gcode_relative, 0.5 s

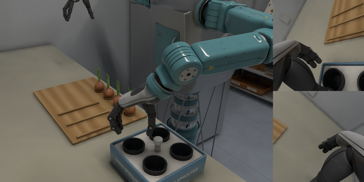R 442 -275 1114, 0 0 -100, 100 0 0, 96, tips 15 -12 123, 21 106 124, 4 106 125. L 490 449 964, 0 0 -100, -78 62 0, 62, tips 15 -8 124, 21 -85 126, 4 -85 125. Base. Camera 716 949 1345, -38 -81 -44, -91 42 1

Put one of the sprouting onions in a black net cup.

T2 G91 G1 X-9.6 Y-27.6 Z12.6 A0.0 B0.0 C-1.9 S44.9
T2 M100 (thumb) 0.1 -9.8 0.0
T2 M100 (index) 0.1 10.2 0.0
T2 M100 (middle) 0.0 10.4 0.0
